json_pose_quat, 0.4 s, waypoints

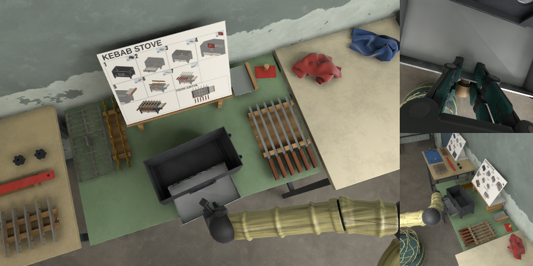R 623 -46 63, 26 4 -96, 18 -98 1, 22. Base. Camera 590 13 1221, 28 -7 -96, -23 -97 0
{"arm": {"position": [0.623, -0.046, 0.063], "rotation": [0.005, -0.987, -0.092, -0.133], "gripper": 0.022}, "base": [0.000, 0.000, 0.000]}

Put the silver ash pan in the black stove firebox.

{"arm": {"position": [0.673, -0.038, 0.068], "rotation": [0.005, -0.986, -0.094, -0.138], "gripper": 0.000}}
